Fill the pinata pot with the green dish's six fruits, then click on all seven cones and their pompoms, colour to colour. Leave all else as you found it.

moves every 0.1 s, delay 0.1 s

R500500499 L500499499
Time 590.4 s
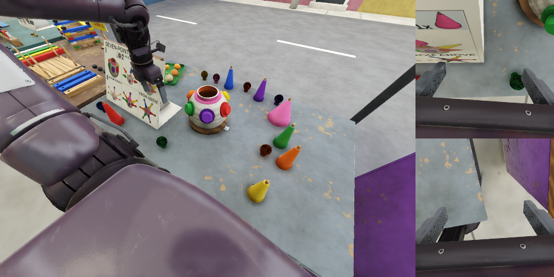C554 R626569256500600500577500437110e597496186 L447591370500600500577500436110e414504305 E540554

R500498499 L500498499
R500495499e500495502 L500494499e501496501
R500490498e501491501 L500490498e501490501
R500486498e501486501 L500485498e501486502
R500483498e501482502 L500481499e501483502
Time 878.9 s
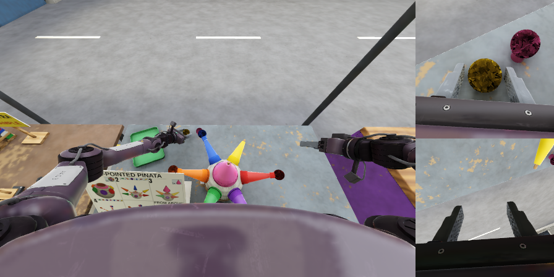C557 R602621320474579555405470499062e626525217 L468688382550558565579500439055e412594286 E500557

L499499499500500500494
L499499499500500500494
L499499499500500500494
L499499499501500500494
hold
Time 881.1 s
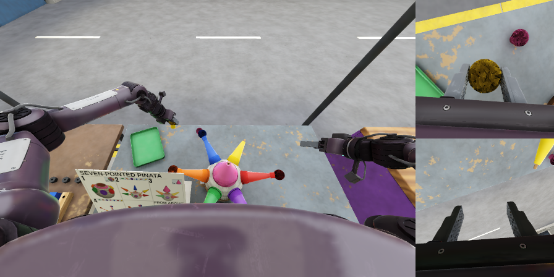C557 R602621320474579555405470499062e626525216 L451650373523595518594483470043e404561298 E500557

L474459484475488513500e545460530
L476461486478489513500e552464526
L480468488482491512500e554470521
L484473491487493510500e551475514
L489482495493495506500e536487508
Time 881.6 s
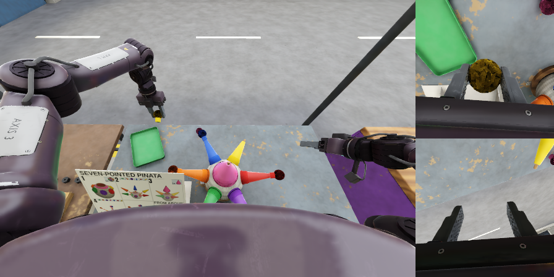C557 R602621319474580555405470499062e626525216 L438631366502598481600496494043e427542308 E500557

L494491498
hold
hold
hold
hold
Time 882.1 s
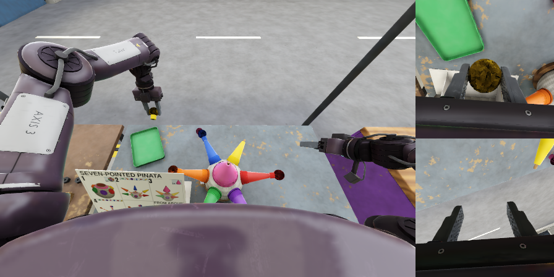C557 R602621319474580555405470499062e626525216 L436628366500597477600500497043e431541309 E500557

L501499497
L501500496
L499500496
hold
hold
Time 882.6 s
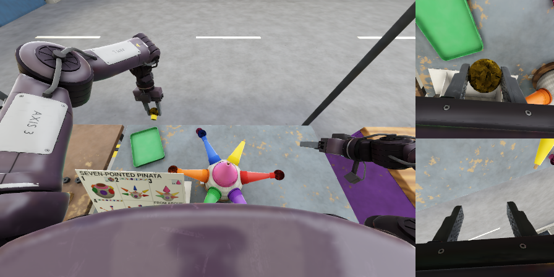C557 R602621319474579555405470499062e626525216 L437628365500597477600500497043e430541309 E500557

hold
B500499498
B498495490
B496487477
B493479463
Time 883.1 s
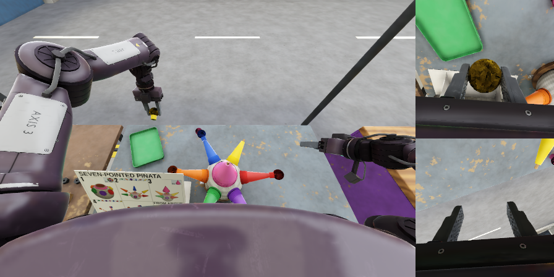C557 R602621319475580555405470499062e628525214 L437629365500597477600499497043e434541309 E500557

B490472450
B488467440
B486464433
B485462430
B485462429
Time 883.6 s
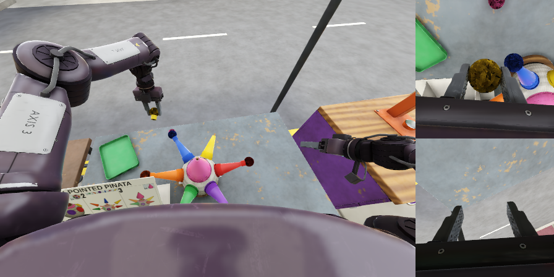C557 R602621319474580555405470499062e628525211 L437628365499597477600500497043e434540309 E500557

B486463431
B487466436
B489470444
B491476455
B494482468
